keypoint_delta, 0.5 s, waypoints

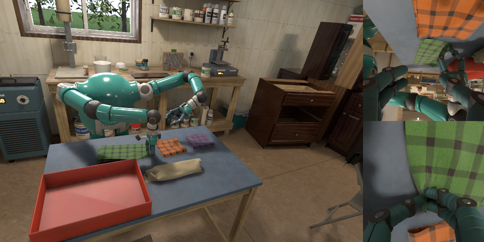R -96 674 881, -4 100 8, -36 -8 93, 0, tips 0 -7 141, 12 9 144, -12 10 144. L -7 542 1032, -73 59 -34, 42 0 -91, 49, tips 0 34 146, 12 -33 147, -12 -32 147. Base. Camera 689, 5 46 89, 99 -11 0

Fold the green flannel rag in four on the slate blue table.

R503502494498500502498499502t500513494i500488496m500487495 L500500500502500495499500504t500500500m500500500
